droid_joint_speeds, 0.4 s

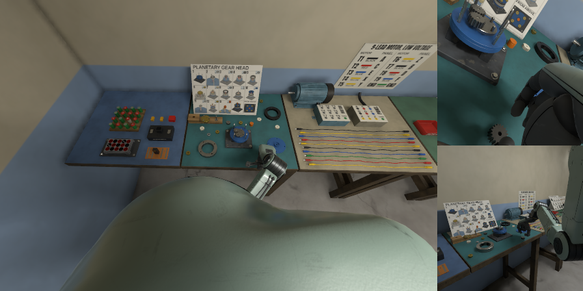R joints 60 -2 112 18 -76 -28, 377 -361 911, 3 -2 -100, 86 -52 3, 20, tips 22 29 129, 23 83 131, 8 53 89, -13 48 80. Torso joints 748. Base. Camera 94 -23 1712, 48 -17 -86, -33 -94 0

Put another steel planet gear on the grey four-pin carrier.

[0.00, -0.02, -0.13, 0.01, 0.15, -0.05, 0.88, 0.000, 0.013, 0.000, 0.000, -0.013, 0.000, 0.000, 0.000, 0.000, 0.000, 0.000, 0.000, 0.000, 0.000, 0.000, 0.000]
